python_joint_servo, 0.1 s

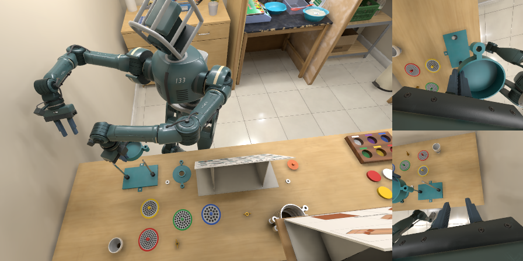R joints 125 73 -110 104 -74 70 -7, 492 -327 321, 40 29 -87, 60 -80 1, 36. L joints 100 0 -91 68 -80 94 -18, 483 -60 253, -1 2 -100, -100 -7 1, 3. Torso joints 414. Base. Camera 666 411 983, -49 -27 -83, -41 91 -6
right.servo_j([2.177, 1.273, -1.928, 1.815, -1.299, 1.229, -0.115])
right.gripper.move(0.036)
left.servo_j([1.749, -0.005, -1.592, 1.179, -1.391, 1.637, -0.316])
left.gripper.move(0.003)
torso.move(0.414)
base.move(0.000, 0.000, 0.000)

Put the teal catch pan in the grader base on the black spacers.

left.servo_j([1.747, -0.035, -1.592, 1.139, -1.394, 1.635, -0.328])
left.gripper.move(0.000)
